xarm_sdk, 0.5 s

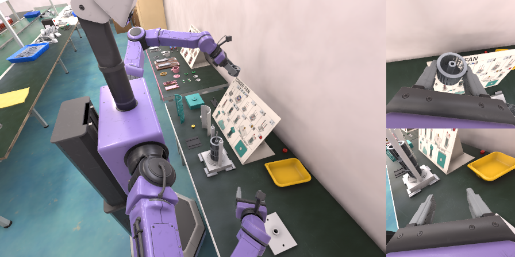R 390 -255 111, 46 75 -46, 85 -52 0, 68. L 593 299 333, 64 -28 -71, -37 -93 3, 56. Base. Camera 113 -530 812, 19 70 -69, 94 -33 -7
right.set_servo_cartesian([390.2, -255.3, 111.1, -180.0, -62.3, 58.3])
right.set_gripper_position(612)
left.set_servo_cartesian([593.4, 299.0, 332.9, 177.9, -44.3, -20.3])
left.set_gripper_position(505)
base.move(0.0, 0.0, 0.0)

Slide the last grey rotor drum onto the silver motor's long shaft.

right.set_servo_cartesian([390.3, -255.3, 111.3, -180.0, -62.3, 58.3])
left.set_servo_cartesian([503.4, 179.7, 310.7, 177.5, -51.4, -48.4])
left.set_gripper_position(415)
